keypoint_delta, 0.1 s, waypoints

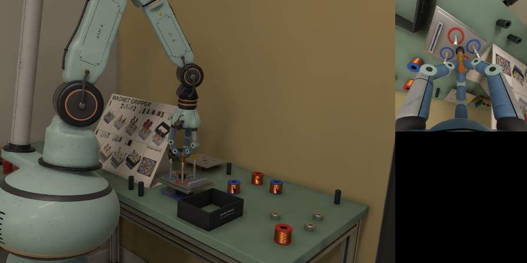R -30 332 1179, -4 100 7, -73 -7 68, 10, tips 0 -12 146, 13 6 146, -11 6 146. Base. Camera 472, 1 22 98, 100 -5 0

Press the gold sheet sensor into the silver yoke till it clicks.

R499502501494500507508501493t500514492i482490489m517490489 B499500500
